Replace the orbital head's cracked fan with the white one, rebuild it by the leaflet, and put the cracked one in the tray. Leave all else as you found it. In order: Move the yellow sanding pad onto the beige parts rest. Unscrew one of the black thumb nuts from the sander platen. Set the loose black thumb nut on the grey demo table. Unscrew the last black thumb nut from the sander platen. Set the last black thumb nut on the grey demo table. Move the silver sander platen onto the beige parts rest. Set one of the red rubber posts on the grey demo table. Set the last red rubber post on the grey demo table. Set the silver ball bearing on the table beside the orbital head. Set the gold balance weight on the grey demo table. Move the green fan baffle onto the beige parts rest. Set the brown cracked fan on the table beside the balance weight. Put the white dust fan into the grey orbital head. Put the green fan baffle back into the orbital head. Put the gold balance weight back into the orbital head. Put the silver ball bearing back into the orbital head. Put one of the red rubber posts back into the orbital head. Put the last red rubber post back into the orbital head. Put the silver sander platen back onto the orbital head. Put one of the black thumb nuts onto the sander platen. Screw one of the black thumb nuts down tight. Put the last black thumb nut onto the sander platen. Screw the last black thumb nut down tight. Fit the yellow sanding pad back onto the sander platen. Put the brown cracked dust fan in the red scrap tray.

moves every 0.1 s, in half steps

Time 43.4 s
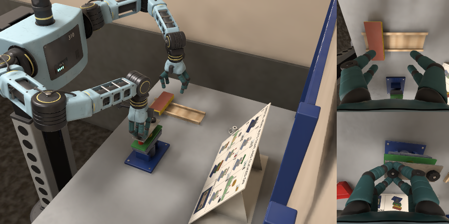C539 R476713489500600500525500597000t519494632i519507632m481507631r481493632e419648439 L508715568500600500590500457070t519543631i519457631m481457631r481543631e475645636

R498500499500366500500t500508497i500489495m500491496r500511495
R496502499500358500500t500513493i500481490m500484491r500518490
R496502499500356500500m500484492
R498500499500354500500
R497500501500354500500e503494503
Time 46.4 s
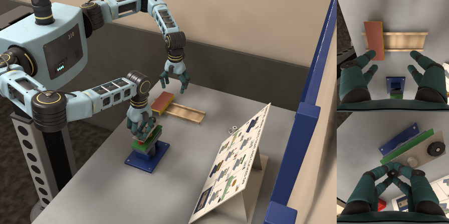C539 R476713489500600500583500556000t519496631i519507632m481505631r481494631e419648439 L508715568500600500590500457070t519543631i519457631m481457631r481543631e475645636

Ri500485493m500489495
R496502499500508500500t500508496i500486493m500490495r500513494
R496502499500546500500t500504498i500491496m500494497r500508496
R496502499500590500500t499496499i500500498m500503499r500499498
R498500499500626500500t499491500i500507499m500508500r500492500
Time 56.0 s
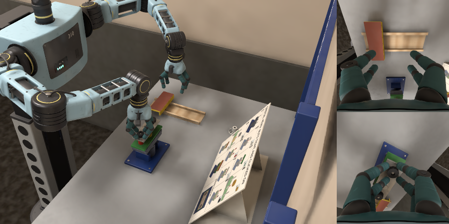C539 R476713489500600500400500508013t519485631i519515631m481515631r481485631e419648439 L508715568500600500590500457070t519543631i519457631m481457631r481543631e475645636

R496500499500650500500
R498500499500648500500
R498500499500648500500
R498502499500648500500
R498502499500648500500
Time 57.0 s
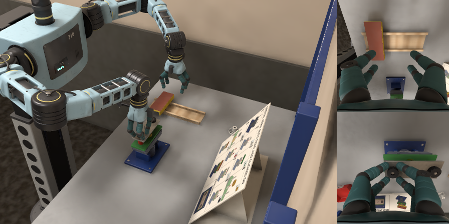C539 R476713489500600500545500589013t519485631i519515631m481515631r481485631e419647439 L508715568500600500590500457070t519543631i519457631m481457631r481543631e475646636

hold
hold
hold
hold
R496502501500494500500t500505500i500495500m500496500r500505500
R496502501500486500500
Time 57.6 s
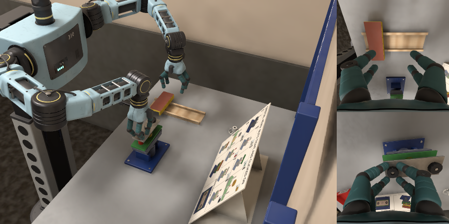C539 R476713489500600500550500587012t519486631i519514631m481515631r481486631e419647439 L508715568500600500590500457070t519543631i519457631m481457631r481543631e475646636

R496502501500478500500t500505500i500495500r500505500
R496502499500464500500t500505500i500495500m500496500r500505500
R498502499500432500500t500505500i500495500m500496500r500505500e503494503
R498500499500398500500t500505500i500495500m500496500r500505500
R498500499500372500500i500496500m500496500r500500499
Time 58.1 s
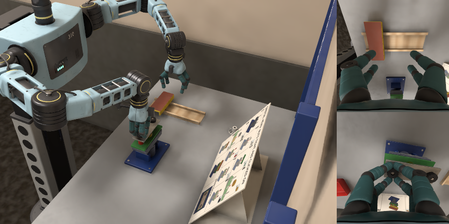C539 R476713489499600500517500598000t519494631i519508632m481509631r481492632e419647439 L508715568500600500590500457070t519543631i519457631m481457631r481543631e475645636

R496502501500360500500i500499499m500496500r500500499
R496502501499356497500t500503499i500495498m500497499r500506498
R496502499499356497500t499507496i500488494m500492496r500513495
R496500499500356500500t499511494i500482491m500487493r500518492
R496500499500356500500t499511494i500481490m500486492r500518491
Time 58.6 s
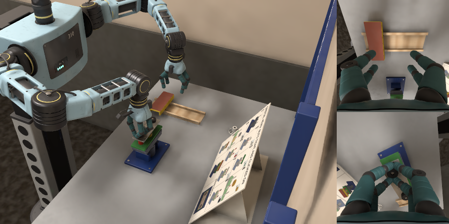C539 R476713489500600500427500569000t519496631i519507631m481506630r481494631e419647439 L508715568500600500590500457070t519543631i519457631m481457631r481543631e475645636

R498500499500356500500i500482491
R498500499500354500500r500516492
R498500499500354500500
R498500499500354500500e501492503
R497500501501356498500
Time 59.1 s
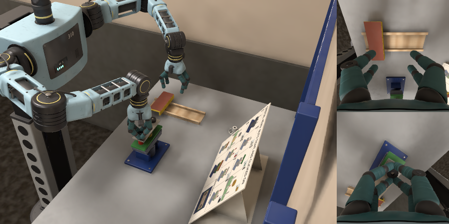C539 R476713489500600500403500475000t519496630i519507631m481506630r481495631e419648439 L508715568500600500590500457070t519543631i519457631m481457631r481543631e475645636

R497500501501356498500
R497500501501356498500
R497500501500354500500m500486493
R497500501498354499500
R497500501500354500500
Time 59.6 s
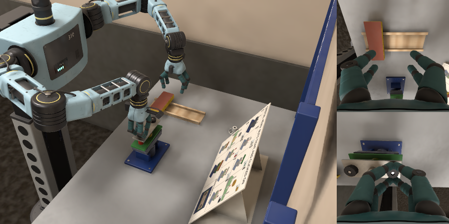C539 R476713489500600500470500405000t519496630i519507631m481506630r481495631e419648439 L508715568500600500590500457070t519543631i519457631m481457631r481543631e475646636

R497500501500356500500
R496500501500356500500
R496500501500356500500e500496500
R496500501500354500500
R497500501500354500500
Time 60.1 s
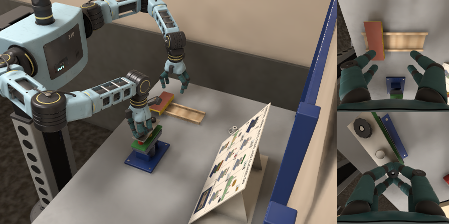C539 R476713489500600500565500424000t519496630i519507631m481506630r481495631e419648439 L508715568500600500590500457070t519543631i519457631m481457631r481543631e475646636

R497500501500354500500
R498500499500354500500
R496500499500356500500
R496500501500356500500
R496500501500362500500
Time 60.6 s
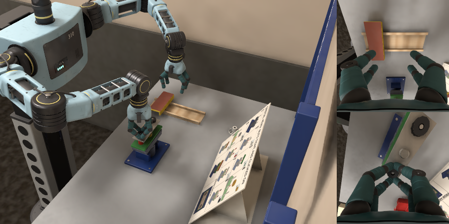C539 R476712489500600500599500515000t519496630i519507631m481506630r481495631e419648439 L508715568500600500590500457070t519543631i519457631m481457631r481543631e475645636

R497500501500400500500
R497500501500444500500
hold
hold
R496500501500498500500
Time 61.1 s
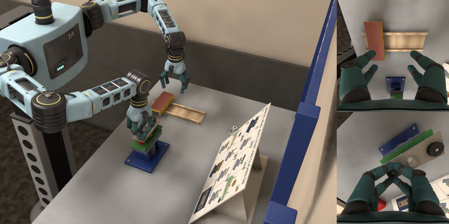C539 R476712489500600500583500556000t519496630i519507631m481506630r481495631e419649439 L508715568500600500590500457070t519543631i519457631m481457631r481543631e475645636

hold
hold
R496500501500546500500t500508496i500484492m500488494r500513493e501492503
R496500501500592500500t500501498i500493496m500496497r500505497
R496500501500630500500t500492500i500504499m500505500r500494500
R496500501500644500500t499490501i500508500m500508501r500490501
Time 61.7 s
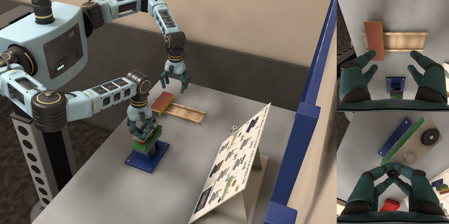C539 R476712489500600500598500522000t519494630i519507631m481508630r481495630e419648439 L508715568500600500590500457070t519543631i519457631m481457631r481543631e475645636

R496500501500648500500
R496500499500650500500i500507501r500491501
R498502499500650500500i500503500r500496500
R499502497500650500500i500501500r500499500e502494501 Le501500496
R498502499501648498500
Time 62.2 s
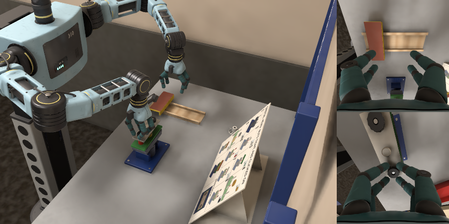C539 R476712489500600500568500427013t518486631i519515631m481514631r481485631e419648439 L508715568500600500590500457070t519543631i519457631m481457631r481543631e475645636

R496502499499648497500
R496500499498648499500
R498500499500650500500
R498500499500650500500
R498502499500650500500
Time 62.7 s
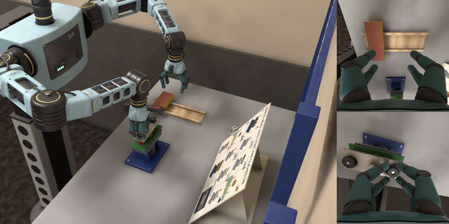C539 R476712489500600500471500404013t518486631i519515631m481514631r481485631e419648439 L508715568500600500590500457070t519543631i519457631m481457631r481543631e475645636

R498502499500648500500
R496502499500648500500e503494503
R496502501501648498500
R496502499500648500500
R498502499500648500500
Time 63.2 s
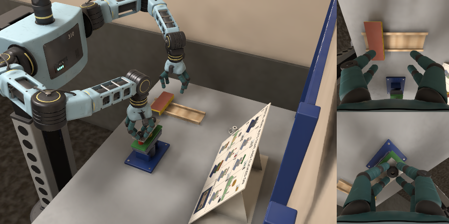C539 R476712489500600500403500476013t518486631i519515631m481514631r481485631e419647439 L508715568500600500590500457070t519543631i519457631m481457631r481543631e475645636

R498500499500648500500
R498500499500650500500
R498500499500650500500
R496502499500650500500e503496503
R496502499500648500500
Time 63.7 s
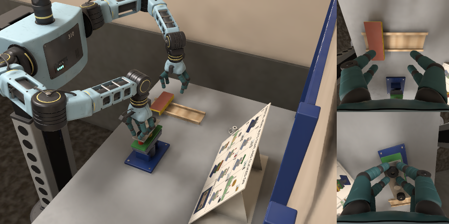C539 R476712489500600500431500572013t518486631i519515631m481514631r481485631e419647439 L508715568500600500590500457070t519543631i519457631m481457631r481543631e475645636

R496502499500648500500
R498502499500648500500
R498502499500648500500
R498500499500642500500e503496503
R496500501500602500500
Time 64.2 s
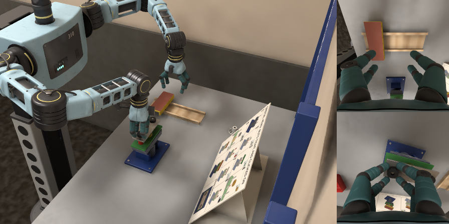C539 R476712489499600500526500597013t518486631i519515631m481514631r481485631e419647439 L508715568500600500590500457070t519543631i519457631m481457631r481543631e475645636

R496500501501558498500
hold
hold
R499502497500502500500
hold
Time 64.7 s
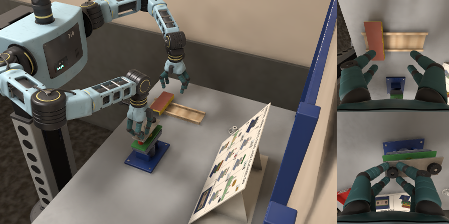C539 R476712489500600500549500587013t518486631i519515631m481514631r481485631e419647439 L508715568500600500590500457070t519543631i519457631m481457631r481543631e475644636

hold
hold
R496502501500494500500t500506500i500495500m500495500r500505500
R496502501500486500500
R496502499500478500500t500506500i500495500m500494500r500505500
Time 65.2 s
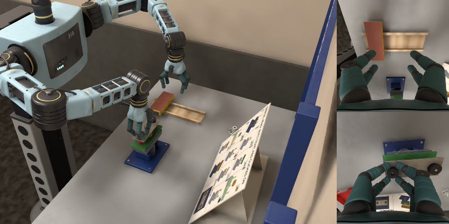C539 R476712489500600500547500588006t518489632i519512631m481512631r481488631e419647439 L508715568500600500590500457070t519543631i519457631m481457631r481543631e475644636

R498500499500464500500t500506500i500495500m500494500r500505500
R498500499500432500500i500495500m500494500r500505500
R498500499500398500500i500495500r500506500
R496502499500374500500t500503498i500497498m500496498r500504498
R496502499500362500500t500507496i500491495m500491495r500510495
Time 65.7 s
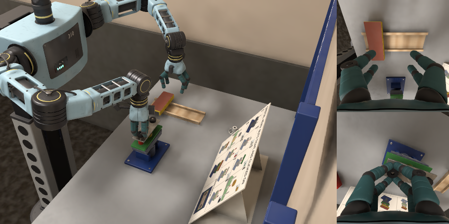C539 R476712489500600500499500600000t518494632i519508632m481507632r481492632e419647439 L508715568500600500590500457070t519543631i519457631m481457631r481543631e475644636

R496502499500358500500t500510494i500486492m500485491r500515491
R497500501500356500500t500510495i500485492m500485492r500516492
R497500501500356500500t500510495i500485492m500485492r500515492
R496500501500356500500e501492503
R496500501500356500500
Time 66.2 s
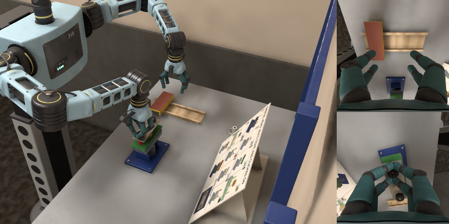C539 R476713489500600500415500553000t519496630i519507630m481505630r481493631e419647439 L508715568500600500590500457070t519543631i519457631m481457631r481543631e475645636

R496500501500356500500
R498500499500356500500i500485493m500486493
R498500499500356500500
R498500499500356500500
R496500501501356498500
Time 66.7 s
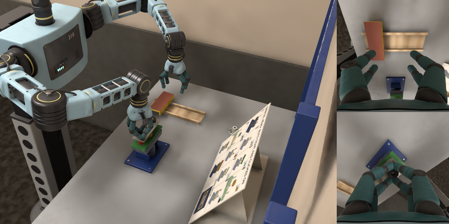C539 R476712489500600499410499457000t519496630i519507630m481505630r481493631e419647439 L508715568500600500590500457070t519543631i519457631m481457631r481543631e475645636

R496500501501356498500
R496500499500356500500
R498500499500356500500e500498500
R497500501500356500500
R497500501500356500500
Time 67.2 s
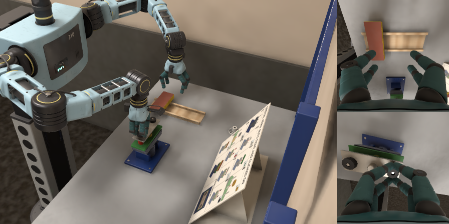C539 R476712489500600500488500401000t519496630i519507631m481505630r481493631e419648439 L508715568500600500590500457070t519543631i519457631m481457631r481543631e475645636

R496500499500356500500
R496500499500356500500
R498500499500356500500
R497500501500356500500
R497500501500356500500e503496503
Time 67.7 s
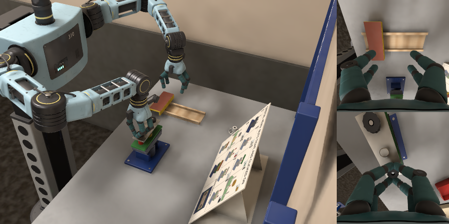C539 R476712489500600500578500437000t519496630i519507631m481505630r481493631e419648439 L508715568500600500590500457070t519543631i519457631m481457631r481543631e475645636

R497500501500356500500
R498500499500356500500
R497500501500356500500
R497500501500362500500
R496502499500400500500
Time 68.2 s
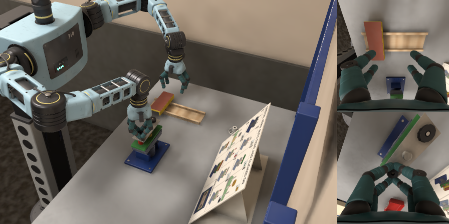C539 R476712489500600500595500531000t519496630i519507631m481505630r481493631e419648439 L508715568500600500590500457070t519543631i519457631m481457631r481543631e475645636

R496502499500444500500
hold
hold
hold
hold
R498500499t500507497i500488494m500489494r500512494
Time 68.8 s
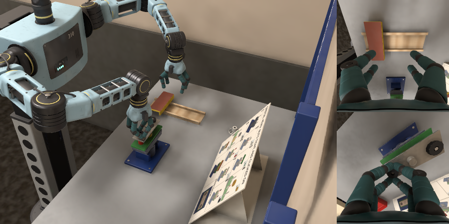C539 R476712489500600500585500553000t519496630i519507631m481505630r481493631e419648439 L508715568500600500590500457070t519543631i519457631m481457631r481543631e475645636

R498498499500504500500t500496499i500499498m500501498r500501498
R501500492500526500500t500485500i500512500m500514500r500488500
R501502484500550500500t500481501i500516501m500518501r500483501
R502504475500558500500t500484501
R501504471500550500500t500492501m500510501
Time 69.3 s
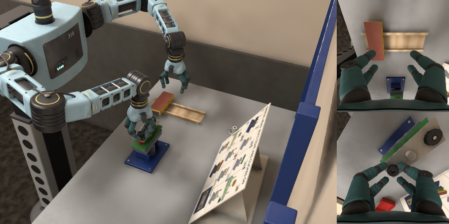C539 R477712487500600500594500535024t519479631i519519631m481519631r481481631e418648438 L508715568500600500590500457070t519543631i519457631m481457631r481543631e475645636

R501502479500532500500r500496500
Ri500502500
hold
hold
hold
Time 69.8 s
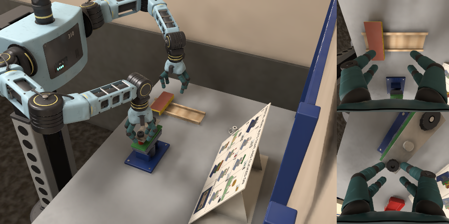C539 R477712485500600500598500522031t519476631i519523631m481523631r481477631e418648438 L508715568500600500590500457070t519543631i519457631m481457631r481543631e475645636

Rt500507500i500494500m500494500r500506500
Rt500502499i500497499m500497499r500503499
Rt500506498i500491498m500491498r500509498
Rt500501500i500499500m500495500r500505500
Rt500499500
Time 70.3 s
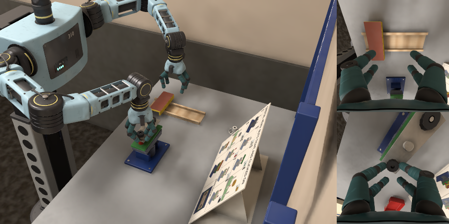C539 R477712485500600500598500522024t519480631i519520631m481516630r481484630e418648438 L508715568500600500590500457070t519543631i519457631m481457631r481543631e475645636

Ri500501500m500497501r500503501
Rt500501500i500498500m500501500r500499500
Rt500506499i500492498m500495498r500506498
Rt500510497i500486495m500489495r500511495
Rt500510497i500485495m500488495r500512495
hold
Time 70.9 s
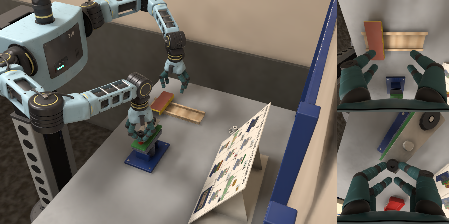C539 R477712485500600500598500522021t519481631i519519631m481508628r481493628e418648438 L508715568500600500590500457070t519543631i519457631m481457631r481543631e475645636

R497500497t500509497i500484495m500494498r500505498
Rr500505498
R501498498500486500500t500510497i500484494
R503498499500470500500m500495498
R504498501500458500500
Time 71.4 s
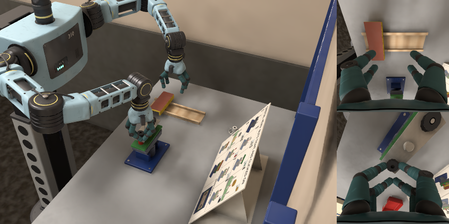C539 R478712485500600500596500528021t519481630i519519631m481506627r481494627e418648438 L508715568500600500590500457070t519543631i519457631m481457631r481543631e475645636

R504500501500452500500
R503500503500452500500
R503498503500454500500
R501484498498468499500e503484503 Le500500500
R499482496i500483493m500494497r500506497e503482503
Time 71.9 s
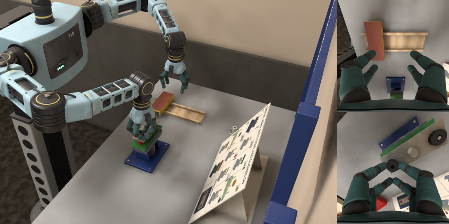C539 R479711485500600500583500556021t519482631i519519631m481506627r481494627e419648439 L508715568500600500590500457070t519543631i519457631m481457631r481543631e475645636

Re498482499
R497494497
hold
hold
hold
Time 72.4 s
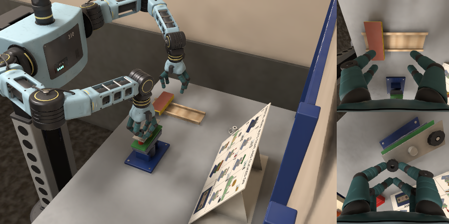C539 R479709485500600499581501558021t519481631i519518631m481506627r481494627e419646439 L508715568500600500590500457070t519543631i519457631m481457631r481543631e475645636

R497482497503530499500
R497464491503560499500
R494454473503590499500
R491458451502604501500
R488478422500614500500
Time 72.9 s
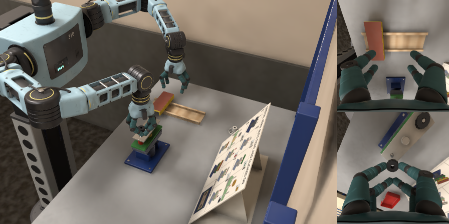C539 R479703481500600500598500521021t519481631i519518631m481506627r481494627e416643437 L508715568500600500590500457070t519543631i519457631m481457631r481543631e475645636

R486502403500616500500
R487528401500618500500
R488544410500618500500
R489560420499618502500
R489570425499618502500e474522483
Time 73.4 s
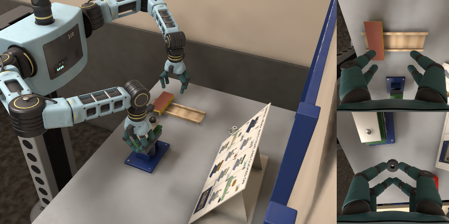C539 R477707463500600501582500443021t519481631i519518631m481506627r481494627e408646430 L508715568500600500590500457070t519543631i519457631m481457631r481543631e475645636

R489578427500618500500e479520487
R491580427498618499500e480522489
R490582429498618499500
R490582429500618500500
R489582431500618500500
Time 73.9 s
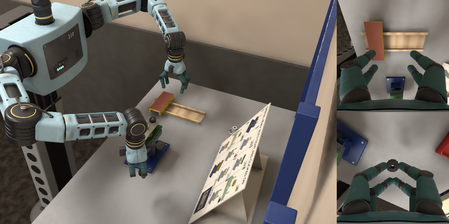C539 R476723449499600501513501401021t519481631i519518631m481506627r481494627e404651428 L508715568500600500590500457070t519543631i519457631m481457631r481543631e475645636

R490584435498614499500
R490582448498592499500
R494578462498564499500
R495574477499536497500
R497570489
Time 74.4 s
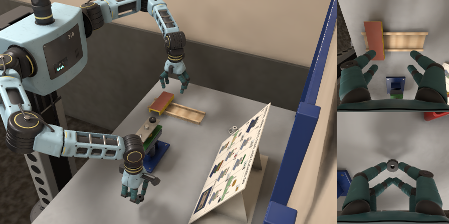C539 R475739438499600501455500411021t519481631i519518631m481506627r481494627e403658428 L508715568500600500590500457070t519543631i519457631m481457631r481543631e475645636

R497564495
R498554499
R496536499
hold
R497508501
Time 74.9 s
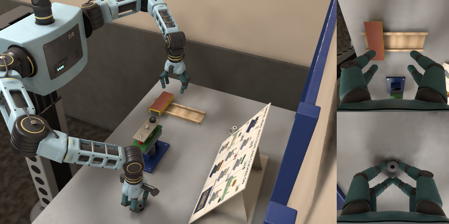C539 R475749438500600500453500412021t519481631i519518631m481506627r481494627e405663430 L508715568500600500590500457070t519543631i519457631m481457631r481543631e475645636

hold
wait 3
Rt500505499i500492498m500497499r500503499
R498500499t501500500i500500501m500499500r500499500
Rt500498500i500502500m500502500r500498500
R498496499t500496500i500504500m500504500r500496500
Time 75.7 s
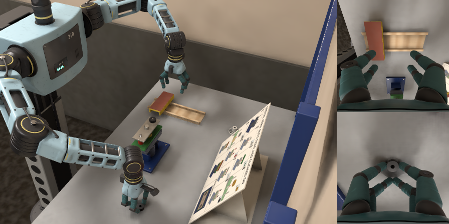C539 R475749438500600500453500412024t519480631i519520632m481507628r481492628e405663430 L508715568500600500590500457070t519543631i519457631m481457631r481543631e475645636

R498480499t500496500i500504499m500505500r500496500
R497456501
R499428510500506500500t500499500i500501500m500510502r500491502
R501406522500518500500m500510503r500490503
R506396546502544501500m500510503r500490503e500452494
